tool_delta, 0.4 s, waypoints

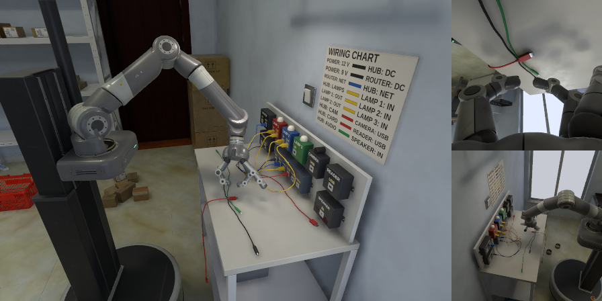R 31 601 862, -7 87 -49, 98 -4 -22, 22, tips 0 -24 158, 30 124 157, 0 22 160, -30 124 157. Camera 671, 0 45 89, 100 1 0

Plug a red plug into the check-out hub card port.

R497494500475502456501t500500500i500499500m500500500
